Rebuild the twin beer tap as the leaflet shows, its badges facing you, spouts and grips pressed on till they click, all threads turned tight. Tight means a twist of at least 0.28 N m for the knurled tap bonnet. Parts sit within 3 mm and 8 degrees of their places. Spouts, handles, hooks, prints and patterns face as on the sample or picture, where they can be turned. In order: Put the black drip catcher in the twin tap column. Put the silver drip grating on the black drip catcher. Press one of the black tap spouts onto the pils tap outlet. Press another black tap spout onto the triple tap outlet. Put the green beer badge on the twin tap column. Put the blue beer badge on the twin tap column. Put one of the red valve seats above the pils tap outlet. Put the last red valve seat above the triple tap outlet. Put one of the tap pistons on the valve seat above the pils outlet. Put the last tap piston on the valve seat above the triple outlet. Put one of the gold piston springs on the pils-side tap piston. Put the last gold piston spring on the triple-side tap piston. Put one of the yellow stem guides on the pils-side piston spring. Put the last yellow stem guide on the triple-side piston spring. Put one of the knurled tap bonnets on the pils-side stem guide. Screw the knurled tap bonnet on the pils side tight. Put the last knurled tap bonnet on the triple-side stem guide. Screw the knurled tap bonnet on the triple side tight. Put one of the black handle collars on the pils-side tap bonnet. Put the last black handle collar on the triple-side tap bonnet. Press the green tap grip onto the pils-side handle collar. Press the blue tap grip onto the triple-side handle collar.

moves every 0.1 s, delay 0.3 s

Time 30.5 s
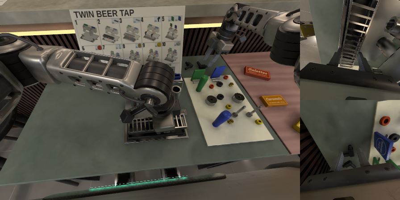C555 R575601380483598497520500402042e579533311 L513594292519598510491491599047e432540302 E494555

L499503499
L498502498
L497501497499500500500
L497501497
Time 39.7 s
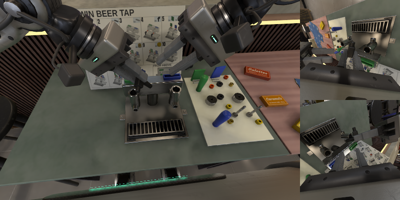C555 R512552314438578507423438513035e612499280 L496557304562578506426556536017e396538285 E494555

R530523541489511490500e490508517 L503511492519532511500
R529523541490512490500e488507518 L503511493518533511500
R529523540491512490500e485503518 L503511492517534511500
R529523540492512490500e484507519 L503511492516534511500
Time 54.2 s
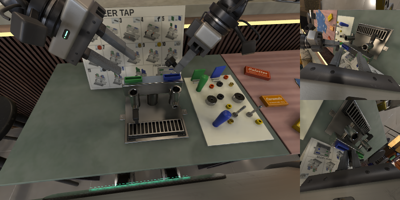C555 R516559317450587494470476408012e608510290 L487546307570571505430571493044e386529276 E494555

R473506488508487505500
R484509495503495502500
R494507499
R498503500500500500500
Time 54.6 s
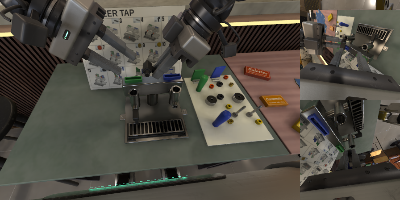C555 R500555308444582495507499400012e601509296 L487546307570571505430571493044e386529276 E494555

R500500500
hold
hold
L505504499501499499490
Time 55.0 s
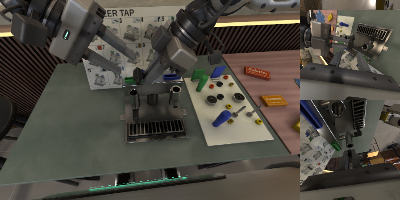C555 R497558307443582495510500400012e600510298 L487546307570571505430571493044e386529275 E494555

L509509498501499498500
L512512498501499497500
L513512499
L512511500
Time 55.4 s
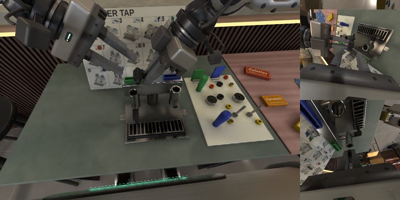C555 R497558307443582495510500400012e600510298 L489547307571570506431572493034e386530276 E494555

L510509500
L505505500
hold
L500500500
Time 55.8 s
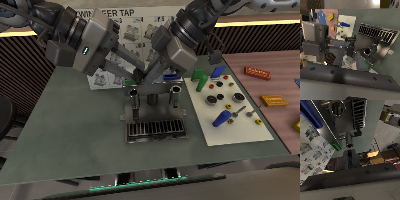C555 R497558307443582495510500400012e600510298 L494552307573568507432573493034e389532278 E494555

L500500500500500500482
hold
hold
hold
hold
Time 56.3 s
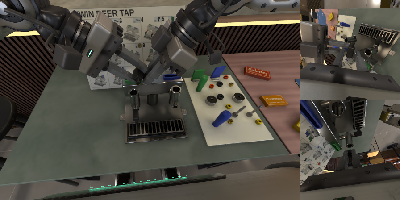C555 R498558307443582495510500400012e600510298 L494552307573568507432573493018e389532278 E494555

hold
R500500500500500500518
hold
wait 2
R502498501
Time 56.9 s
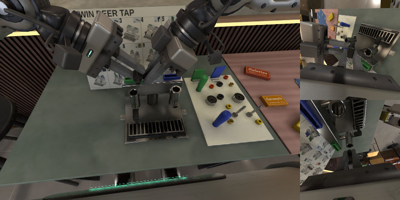C555 R497558307443582495510500400030e600510298 L494552307573568507432573493017e389532278 E494555

R506493502500501500500
R515493508497506497500e510495491 L501501500501501501500
R527499517492513493500e511495489 L501502499504504502500
R536506527488520489500 L503504498509510504500
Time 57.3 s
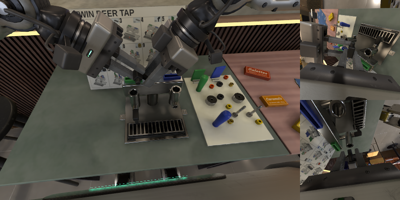C555 R499556307443582495509500400030e601509297 L494553307573568507432573493017e389532278 E494555

R540513532486526487500 L505507495515516507500
R542517535487529486500 L506509494520522510500
R543519536488531485500 L506511493523526512500
R543519536489531485540 L507511492523529512500e514492514
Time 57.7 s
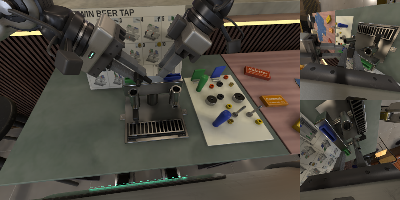C555 R512558317454589496481485403030e605508293 L496554306569572506428568512017e391532281 E494555

R542518536491532485540 L507511491522530512500
R542518536493532485540e495495503 L507511492521531512500
R543517536495532485510e492494505 L507511492520532512500
R542518536496532486500e491496507 L507511493519533512500
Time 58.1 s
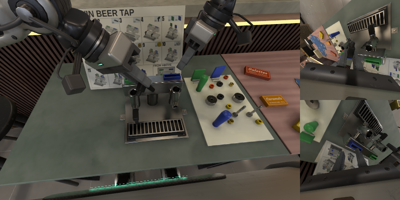C555 R531566333472596497436479426064e605508293 L498559302558581506433544560017e397529287 E494555

R542520535498533487500 L507511492518533511500
R536526530499528488500 L506512492516534511500
R526532522500520491500 L506511492515535511500
R514532513500512495500 L507510492513535511500
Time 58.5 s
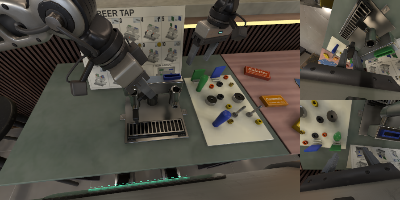C555 R549574348491600499406492466074e602507295 L501564299546589505467512594017e405527293 E494555

R506525505 L507510492512536511500
R501514502 L506511492511536511500
R500506500501500500500 L506511492510536511500
L507510492509537511500
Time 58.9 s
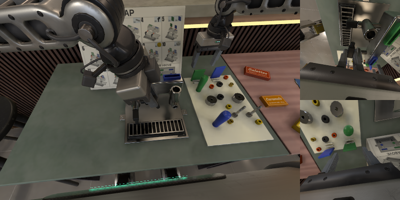C555 R557587354500600499401500486074e599512299 L504569295533594503518491598017e415525298 E494555

L507510492507538510500
L506510492506538510500
L506510492505538510500
L507509492503536510500
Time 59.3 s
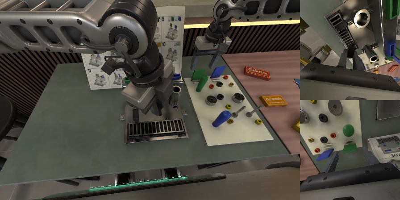C555 R557588354500600500401500486074e599512299 L507573292518598501568486572017e426523301 E494555

L506509493501533509500
L504507494501527507500
L503505496500518504500
L502502498500510502500
